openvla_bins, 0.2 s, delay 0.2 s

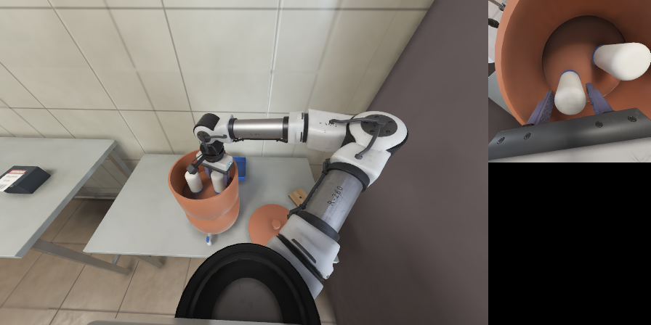R -96 58 607, 0 67 75, -91 -32 28, 60. Base. Head 2 48. Camera 782, 0 -67 -74

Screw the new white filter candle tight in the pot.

128 128 128 130 72 66 140 128 128 128 128 128
